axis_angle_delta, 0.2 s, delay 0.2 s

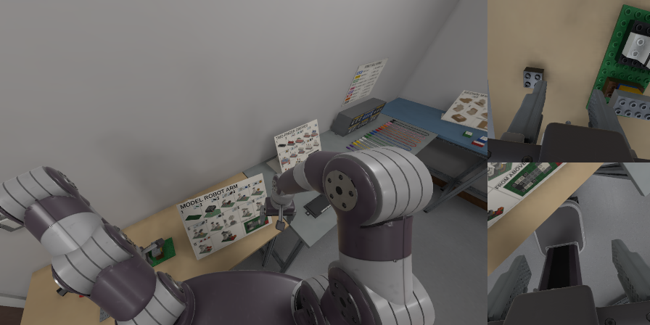R 325 -128 268, 0 0 -100, 0 -100 0, 94. L 196 370 112, 0 1 -100, 86 51 1, 49. Base. Camera 23 0 869, 72 -1 -69, -1 -100 0

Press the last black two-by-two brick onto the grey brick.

right position: 0.0 0.0 0.0
left position: -3.0 -5.1 -5.5; rotation: -0.24 0.04 0.97 1.4
base: 0.0 0.0 0.0
